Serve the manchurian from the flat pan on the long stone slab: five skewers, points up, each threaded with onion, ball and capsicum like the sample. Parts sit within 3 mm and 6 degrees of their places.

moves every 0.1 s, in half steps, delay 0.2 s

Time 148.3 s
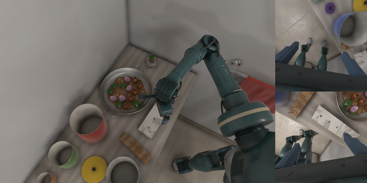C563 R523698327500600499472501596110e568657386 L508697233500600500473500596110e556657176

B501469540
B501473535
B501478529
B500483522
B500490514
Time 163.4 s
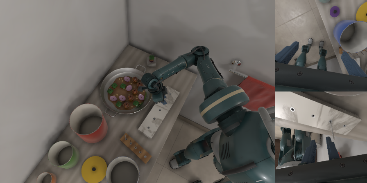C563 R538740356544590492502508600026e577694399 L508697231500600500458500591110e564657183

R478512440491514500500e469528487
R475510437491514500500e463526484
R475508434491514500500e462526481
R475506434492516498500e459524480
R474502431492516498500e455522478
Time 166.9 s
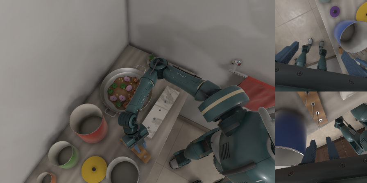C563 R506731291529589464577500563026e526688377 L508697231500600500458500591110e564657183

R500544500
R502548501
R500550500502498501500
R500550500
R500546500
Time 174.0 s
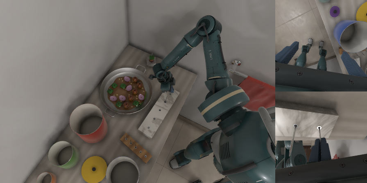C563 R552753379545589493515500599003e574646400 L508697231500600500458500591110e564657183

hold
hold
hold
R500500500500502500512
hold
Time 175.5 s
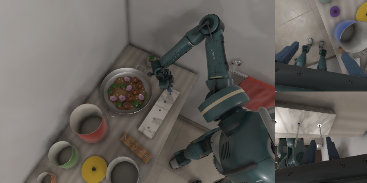C563 R548742379544589493516500599026e578643399 L508697231500600500458500591110e564657183

R458456439501512498500
R450474420499516497500
R447488409498518499500
R445496404500520500500
R446500402500520500500
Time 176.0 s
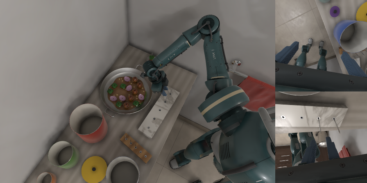C563 R536732362544589488528500596026e571647400 L508697231500600500458500591110e564657184

R445502399500520500500
R446502402499520502500
R445502404499520502500
R445500404499520502500
R444500401500520500500
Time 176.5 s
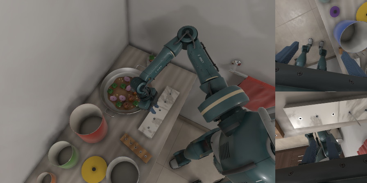C563 R520731333540589480546499589026e551663397 L508697231500600500458500591110e564657184

R444502401500520500500
R444504401499518502500e426556446
R447506405499518502500
R451514414499518502500
R459522429500516500500
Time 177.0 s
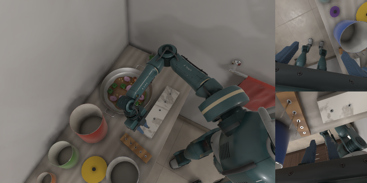C563 R505732306536589473561499579026e531679384 L508697231500600500458500591110e564657183

R471522450500510500500
R482518469499506502500
R492512485499504502500
hold
hold
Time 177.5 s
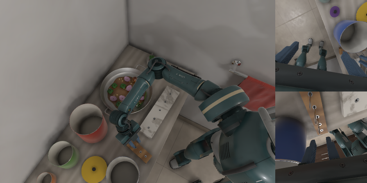C563 R500736296534589470567500574026e524686375 L508697231500600500458500591110e564657183

hold
R502504501
R502512501
R501524503
R502534501
R502540501499498502500
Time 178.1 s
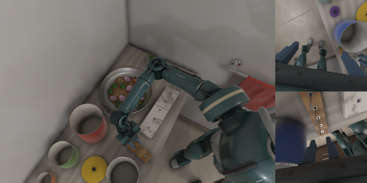C563 R500740297534589470567500574026e524686375 L508697231500600500458500591110e564657183

R502544501
R502542501
R502538501500500500495
R502528501
R500516500500500500495
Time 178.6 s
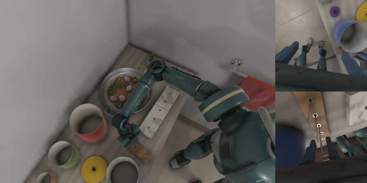C563 R500750297534589470566500575021e525690375 L508697231500600500458500591110e564657183

R500508500
R500502500500500500497
R500500500
R500498500500500500496
hold
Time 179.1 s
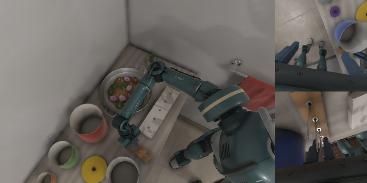C563 R500753297534589470566500575013e525691374 L508697231500600500458500591110e564657183

R500500500500500500497
hold
R500500500500500500497
hold
hold
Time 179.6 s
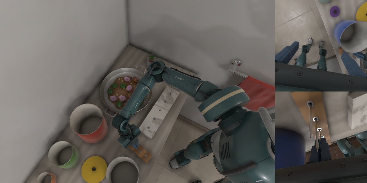C563 R500752297534589470566500575003e525691374 L508697231500600500458500591110e564657183

R500500500500500500505
hold
hold
hold
hold
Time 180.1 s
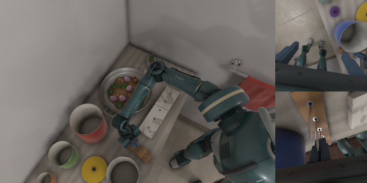C563 R500752297534589470566500575003e525691374 L508697231500600500458500591110e564657183

hold
hold
hold
R500492500
R500480500
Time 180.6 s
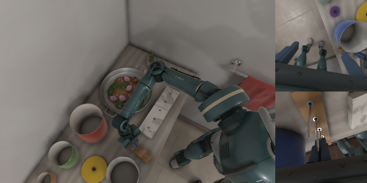C563 R500752297534589470566500575003e525691374 L508697231500600500458500591110e564657183

R500464500
R502452501
R505446512500496500500
R512446526500492500500
R525460548501486498500
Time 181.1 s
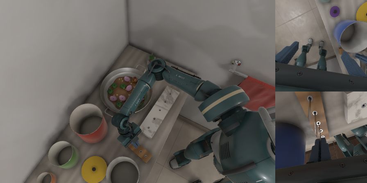C563 R501742298534589470565500576003e525687376 L508697231500600500458500591110e564657183

R539476570501480498500
R549494586501474498500
R553506597500472500500
R553512600501470498500
R553514602501470498500
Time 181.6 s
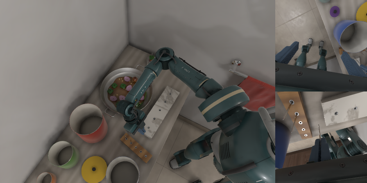C563 R513738320539589479547500588003e536677388 L508697231500600500458500591110e564657183

R553514602501470498500
R553514602500470500500
R550512594500472500500
R543510581500476500500e545458513
R529508559501482498500e531476509
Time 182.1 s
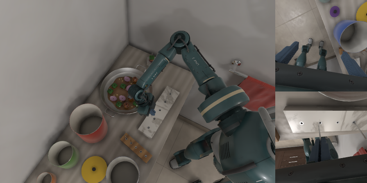C563 R525741344543589489524500597003e551661397 L508697231500600500458500591110e564657183

R519504538501488498500
R509502518
R504502506
hold
hold
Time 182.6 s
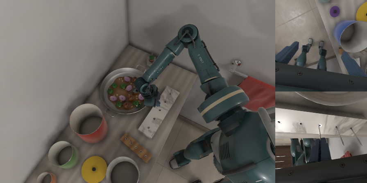C563 R530743353545589493515500599003e556657398 L508697231500600500458500591110e564657184

R505500498
R511502496
R518508495
R522512495
R520516496
R512518499497500501500
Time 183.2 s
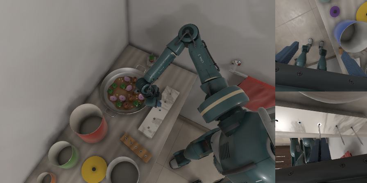C563 R533744352545589494515500599003e557656399 L508697231500600500458500591110e564657184

R507522499
R502526501500500500500
R500526500
R500526500
R500520500
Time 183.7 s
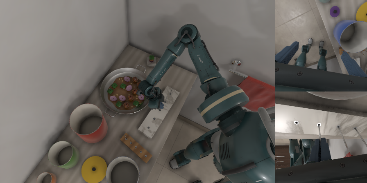C563 R535750352545589493515500599003e555658398 L508697231500600500458500591110e564657184

R500512500
R498506499
hold
hold
hold
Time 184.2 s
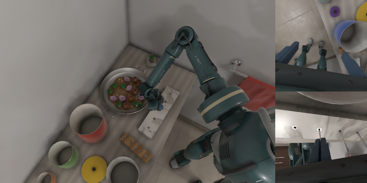C563 R535753352545589493515500599003e554659398 L508697231500600500458500591110e564657184

hold
R500500500
hold
hold
hold
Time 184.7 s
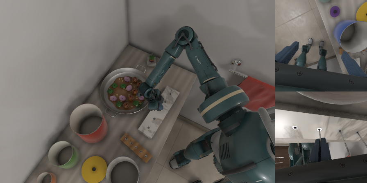C563 R535753352545589493515500599003e554659398 L508697231500600500458500591110e564657184

R500500500500500500512
hold
hold
hold
R498498499500500500511
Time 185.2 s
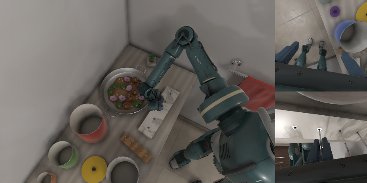C563 R535753352545589493515500599015e554659398 L508697231500600500458500591110e564657184

R496492500
R491480500
R486462502
R479448501
R470444489500504500500
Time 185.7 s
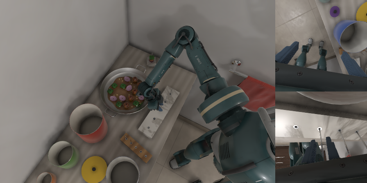C563 R534750352545589493515500599026e555658398 L508697231500600500458500591110e564657184

R461448474500508500500
R453460455500514500500
R446472433500520500500
R440482417500524500500
R436486408500526500500
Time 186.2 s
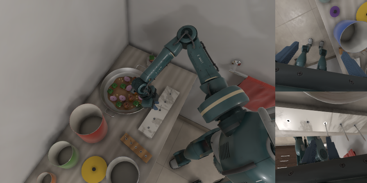C563 R524737345544589490523500597026e551662397 L508697231500600500458500591110e564657184

R433488405500526500500
R433490405500528500500
R436492408500528500500
R438496409499526502500e439544443
R444506419501524503500
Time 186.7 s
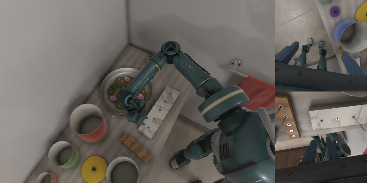C563 R507733321541589479546500589026e534680386 L508697231500600500458500591110e564657184

R453516432501522503500
R467520453499516502500
R480516472499508502500
R490510488500504500500
hold
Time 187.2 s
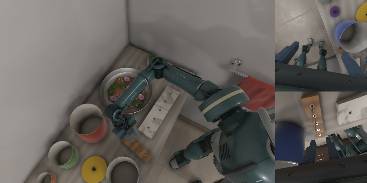C563 R495735303536589472562500579026e524687375 L508697231500600500458500591110e564657184

hold
hold
hold
R499506502
R499514502
R502524501
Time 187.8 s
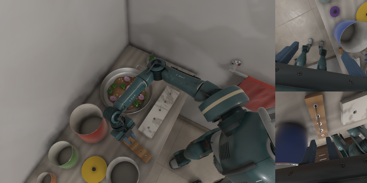C563 R494737302536589472562500578026e524687375 L508697231500600500458500591110e564657184

R502534501
R501542503499500502500
R501544503
R501542503
R500538500500500500495
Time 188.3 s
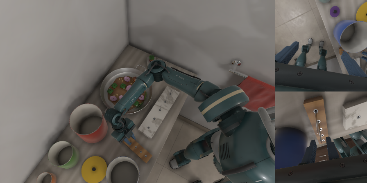C563 R494746302535589472562500578026e525690375 L508697231500600500458500591110e564657184

R500528500
R500518500
R499508502500500500495
hold
R500500500500500500497
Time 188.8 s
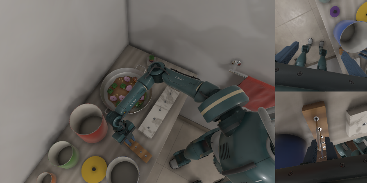C563 R494753302535589471562500578016e525692374 L508697231500600500458500591110e564657184

hold
R500500500500500500496
hold
R500500500500500500497
hold
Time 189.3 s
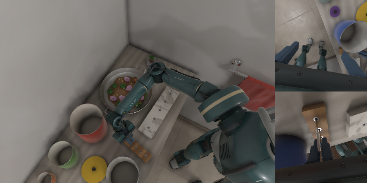C563 R494753302535589471562500578008e525692374 L508697231500600500458500591110e564657184

hold
hold
R500500500500500500497
hold
hold
R500492500500500500505
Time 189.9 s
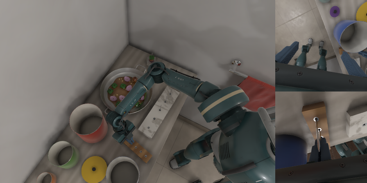C563 R494753302535589471562500578003e525692374 L508697231500600500458500591110e564657184

R500482500
R500466500
R500454500
R505450507500498500500
R513454515500492500500
R527466536500486500500
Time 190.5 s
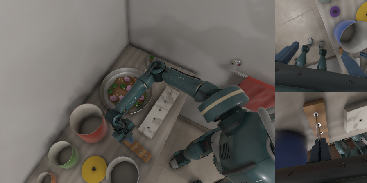C563 R494745303535589472562501578003e525689375 L508697231500600500458500591110e564657184

R541484553501478498500
R554498571499472497500
R560506581499466497500
R564510583501466498500
R563512585501466498500
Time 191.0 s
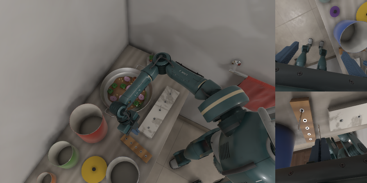C563 R504739316540589478547501588003e533681386 L508697231500600500458500591110e564657184

R557510579501468498500
R551508569501472498500
R538506550500478500500
R523504531500486500500
R510502516
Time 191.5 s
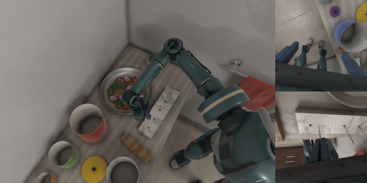C563 R519742337545589491519500598003e545669394 L508697231500600500458500591110e564657184

hold
hold
hold
R505502498
R513504497
R520508496
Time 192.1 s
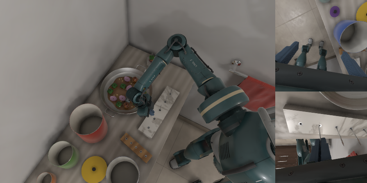C563 R521743339545589493515500599003e546668395 L508697231500600500458500591110e564657184

R522512495
R520516496
R514518498
R507522499
R502524501
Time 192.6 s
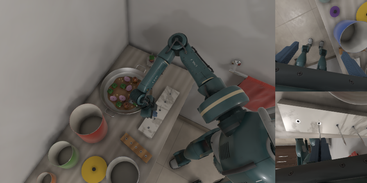C563 R526746338545589493515500599003e547667395 L508697231500600500458500591110e564657184

R500526500
R500526500
R500520500
R500514500
hold
